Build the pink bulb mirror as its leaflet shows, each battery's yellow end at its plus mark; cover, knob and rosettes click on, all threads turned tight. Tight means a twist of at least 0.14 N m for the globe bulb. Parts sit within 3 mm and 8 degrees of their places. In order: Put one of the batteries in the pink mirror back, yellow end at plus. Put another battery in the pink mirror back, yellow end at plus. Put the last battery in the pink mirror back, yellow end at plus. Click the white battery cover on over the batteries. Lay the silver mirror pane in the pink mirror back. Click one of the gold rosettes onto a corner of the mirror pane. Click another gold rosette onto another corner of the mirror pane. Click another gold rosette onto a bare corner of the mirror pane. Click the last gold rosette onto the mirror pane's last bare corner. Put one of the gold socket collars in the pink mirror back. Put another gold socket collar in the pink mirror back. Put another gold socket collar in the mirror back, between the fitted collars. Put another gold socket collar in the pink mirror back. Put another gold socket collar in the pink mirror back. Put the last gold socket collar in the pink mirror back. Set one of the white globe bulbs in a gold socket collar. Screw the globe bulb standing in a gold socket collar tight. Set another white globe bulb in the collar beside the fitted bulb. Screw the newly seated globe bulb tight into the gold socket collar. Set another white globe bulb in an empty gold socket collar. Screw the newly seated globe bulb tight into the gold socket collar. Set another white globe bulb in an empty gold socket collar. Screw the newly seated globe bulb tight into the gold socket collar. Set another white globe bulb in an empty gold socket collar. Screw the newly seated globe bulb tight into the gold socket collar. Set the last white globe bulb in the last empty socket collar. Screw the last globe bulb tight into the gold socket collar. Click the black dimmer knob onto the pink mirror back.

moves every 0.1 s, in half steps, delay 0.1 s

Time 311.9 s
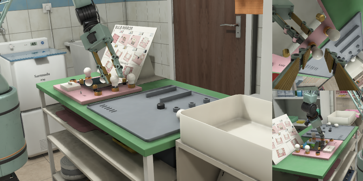C516 R470590615532583454580450467050e405409634

R504496491548562493500
R502498491544562496500
R505500493538558499500
R503502493535554501500
R501500494531552502500
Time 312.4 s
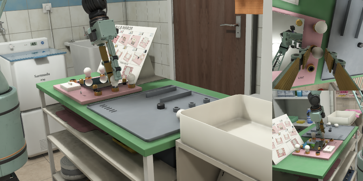C516 R471590613518594473548467419050e402405622

R499500494527550505500
R502502498526550507500
R499504496526554509500
R499504496527560511500
R500502498520544510500
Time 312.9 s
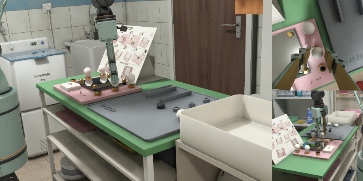C516 R471590612504600493498493400050e406406610

R500502500511520506500
hold
hold
R498500502500498500481
hold
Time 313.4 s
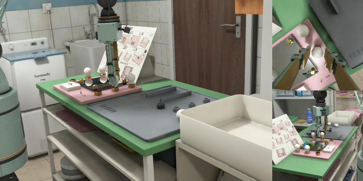C516 R471590612500600500484500401050e407406607

R500500502500500500500
hold
hold
hold
hold
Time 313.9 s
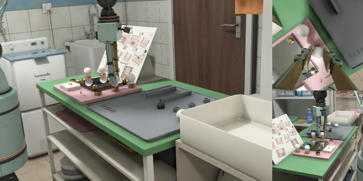C516 R471590612500600500484500401037e407406608

R500500500500500500492
hold
hold
R500500500500534500500
R500500500500570500500
R500500500500584500500
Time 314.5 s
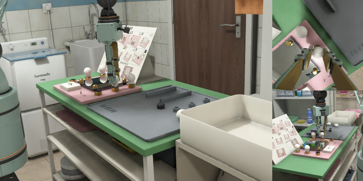C516 R471590612500600500460500408036e407406608

R500500500500582500500
R500500500500582500500
R500500500500584500500
R500500500500584500500
R500500500500584500500
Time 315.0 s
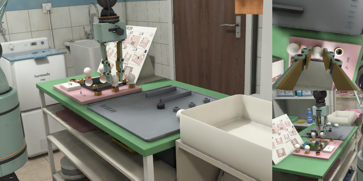C516 R471590612500600500407500462036e407406608

R500500500500584500500
R500500500502584500500
R500500500502584500500
R498500500500584500500
R498500500500582500500
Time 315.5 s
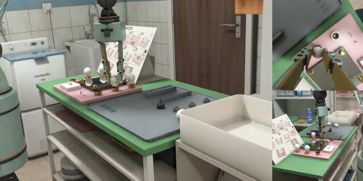C516 R471590612500600500408500538036e407407608

R498500500502582500500
R498500500502584500500
R498500500500584500500
R498500500500584502500
R498500500502584502500
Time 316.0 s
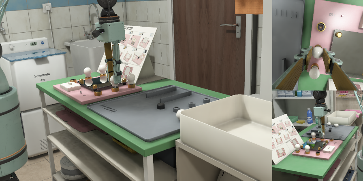C516 R471590612500600500453501588036e407407608

R498500500502584500500
R498500500502584500500
R498500500502584500500
R498500500502584500500
R498500500502584500500
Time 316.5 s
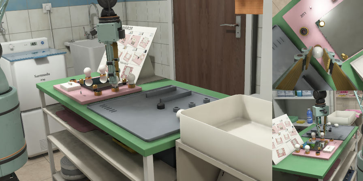C516 R471591612500600500536500593036e407407608

R498500500502584500500
R498500502502584500500
R498500502502584500500
R498500502502582500500
R498500502502584500500
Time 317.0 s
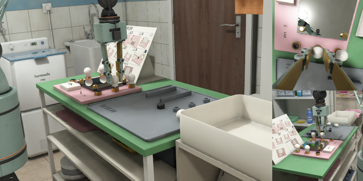C516 R471591612500600499591500541036e408407608

R498500502502584500500
R498500502502584500500
R498500502502584500500
R498500502502584498500
R498500502502582498500
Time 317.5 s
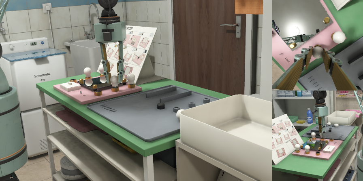C516 R471591612500600500594500466036e408407608

R498500502502584498500
R500500502500584498500
R500500502500584500500
R500500502500584500500
R500500502500574498510
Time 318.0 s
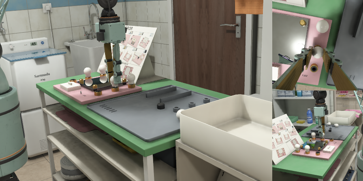C516 R471591612500600500543500410036e408407608

R500500502500542500500
R500500502500514500500
hold
hold
hold
R500500500500464500500
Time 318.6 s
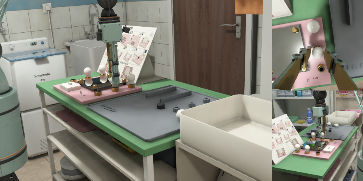C516 R471591612500600500525500403046e408407608

R500500500500430500500
R500500500500416500500
R500500498500414500500
R500500498500416500500
R500500500500416500500
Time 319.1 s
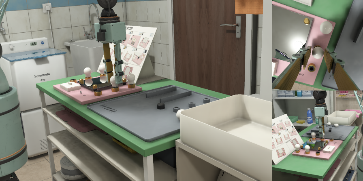C516 R471591612500600500578500438046e408407608

R500500502500416500500
R500500500500416500500
R500500500500416500500
R500500500500416500500
R500500500500416500500
